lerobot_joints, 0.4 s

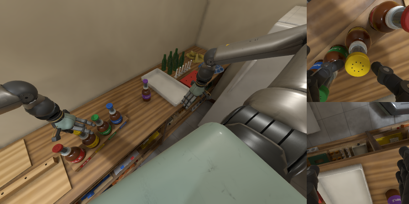R joints -12 111 -14 117 -57 6 29, 361 -503 1097, 0 -1 -100, 0 100 -1, 126, tips 0 -75 145, 23 74 147, 0 74 147, -23 74 147. L joints 100 36 -112 100 -72 6 39, 532 196 1101, -1 -1 -100, 41 91 -1, 44, tips 0 31 144, 23 -82 143, 0 -31 146, -23 -82 143. Torso joints 936. Base. Camera 119 -41 1655, 52 -32 -79, -52 -85 0
{"right_j1.pos": -12.4, "right_j2.pos": 111.1, "right_j3.pos": -14.4, "right_j4.pos": 117.4, "right_j5.pos": -56.7, "right_j6.pos": 5.8, "right_j7.pos": 29.0, "right_grip.pos": 100, "right_thumb_x.pos": 0.0, "right_thumb_y.pos": -75.3, "right_thumb_z.pos": 145.1, "right_index_x.pos": 23.0, "right_index_y.pos": 73.6, "right_index_z.pos": 146.7, "right_middle_x.pos": 0.0, "right_middle_y.pos": 73.6, "right_middle_z.pos": 146.7, "right_ring_x.pos": -23.0, "right_ring_y.pos": 73.6, "right_ring_z.pos": 146.7, "left_j1.pos": 100.3, "left_j2.pos": 36.2, "left_j3.pos": -112.2, "left_j4.pos": 99.9, "left_j5.pos": -72.3, "left_j6.pos": 5.9, "left_j7.pos": 39.0, "left_grip.pos": 35, "left_thumb_x.pos": 0.0, "left_thumb_y.pos": 31.4, "left_thumb_z.pos": 143.9, "left_index_x.pos": 23.0, "left_index_y.pos": -81.9, "left_index_z.pos": 142.6, "left_middle_x.pos": 0.0, "left_middle_y.pos": -30.7, "left_middle_z.pos": 146.3, "left_ring_x.pos": -23.0, "left_ring_y.pos": -82.0, "left_ring_z.pos": 142.7, "t1.pos": 935.7, "forward.pos": 0.0, "left.pos": 0.0, "turn_left.pos": 0.0}

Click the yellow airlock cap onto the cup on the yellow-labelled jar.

{"right_j1.pos": -12.6, "right_j2.pos": 111.0, "right_j3.pos": -14.5, "right_j4.pos": 117.4, "right_j5.pos": -56.7, "right_j6.pos": 5.7, "right_j7.pos": 28.9, "right_grip.pos": 100, "right_thumb_x.pos": 0.0, "right_thumb_y.pos": -75.3, "right_thumb_z.pos": 145.1, "right_index_x.pos": 23.0, "right_index_y.pos": 73.6, "right_index_z.pos": 146.8, "right_middle_x.pos": 0.0, "right_middle_y.pos": 73.6, "right_middle_z.pos": 146.8, "right_ring_x.pos": -23.0, "right_ring_y.pos": 73.6, "right_ring_z.pos": 146.8, "left_j1.pos": 102.4, "left_j2.pos": 36.1, "left_j3.pos": -113.6, "left_j4.pos": 100.9, "left_j5.pos": -71.7, "left_j6.pos": 7.2, "left_j7.pos": 39.9, "left_grip.pos": 40, "left_thumb_x.pos": 0.0, "left_thumb_y.pos": 34.7, "left_thumb_z.pos": 144.2, "left_index_x.pos": 23.0, "left_index_y.pos": -101.6, "left_index_z.pos": 129.7, "left_middle_x.pos": 0.0, "left_middle_y.pos": -34.1, "left_middle_z.pos": 146.2, "left_ring_x.pos": -23.0, "left_ring_y.pos": -101.6, "left_ring_z.pos": 129.8, "t1.pos": 937.0, "forward.pos": 0.0, "left.pos": -0.1, "turn_left.pos": 0.0}
